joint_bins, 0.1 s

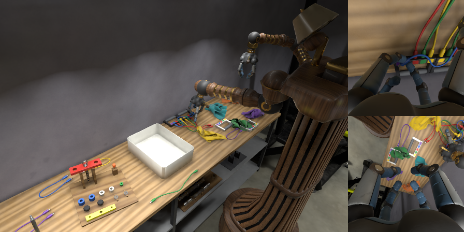R joints 45 105 -72 120 112 -97 90, 536 -126 487, 0 0 -100, 98 -20 0, 44, tips 0 -32 178, 31 0 179, 0 31 178, -32 0 179. L joints 14 82 -112 63 79 -68 19, 840 82 51, 15 15 -98, -80 60 -3, 163, tips 0 148 155, 13 1 177, 0 -34 132, -14 -1 177. Torso joints 398. Base. Camera -479 1331 1170, 66 -52 -54, -59 -81 5

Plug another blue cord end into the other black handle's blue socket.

128 128 128 128 128 128 128 57 128 128 128 128 128 128 128 128 128 128 128 128 127 127 129 127 129 125 141 212 128 128 128 128 128 128 128 128 128 128 128 128 128 128 128 128
